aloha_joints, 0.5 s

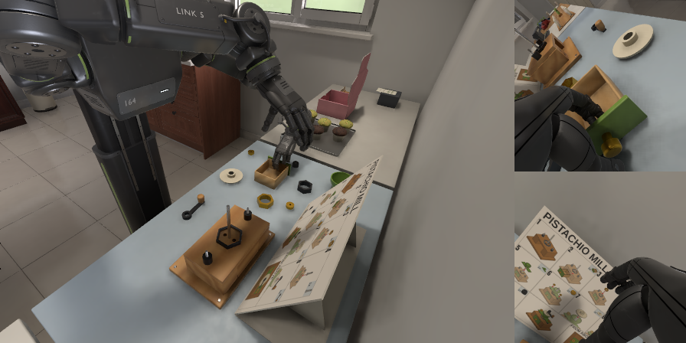R joints 117 17 -108 90 80 -69 76, 582 -4 345, 0 0 -100, 100 0 0, 81, tips 13 -10 103, 18 89 104, 3 90 105, -11 90 102, -24 88 86. L joints 28 60 -44 90 100 -69 -80, 435 293 35, 0 0 -100, 0 100 0, 48, tips 13 -9 104, 20 -69 106, 5 -70 105, -8 -34 56, -18 -33 50. Torso joints 764. Base. Camera 771 -409 591, -42 67 -62, 83 56 4
[0.494, 1.039, -0.770, 1.564, 1.746, -1.197, -1.393, 0.60, 0.013, -0.009, 0.104, 0.020, -0.069, 0.106, 0.005, -0.070, 0.105, -0.008, -0.034, 0.056, -0.018, -0.033, 0.050, 2.049, 0.297, -1.891, 1.566, 1.400, -1.206, 1.327, 1.00, 0.013, -0.010, 0.103, 0.018, 0.089, 0.104, 0.003, 0.090, 0.105, -0.011, 0.090, 0.102, -0.024, 0.088, 0.086, 0.764, 0.000, 0.000, 0.000]

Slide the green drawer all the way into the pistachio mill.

[0.494, 1.037, -0.771, 1.562, 1.745, -1.195, -1.394, 0.44, 0.013, -0.016, 0.104, 0.020, -0.063, 0.106, 0.005, -0.063, 0.105, -0.009, -0.034, 0.055, -0.018, -0.033, 0.050, 2.049, 0.297, -1.891, 1.566, 1.400, -1.206, 1.327, 1.00, 0.013, -0.010, 0.103, 0.018, 0.089, 0.104, 0.003, 0.090, 0.105, -0.011, 0.090, 0.102, -0.024, 0.088, 0.086, 0.764, 0.000, 0.000, 0.000]
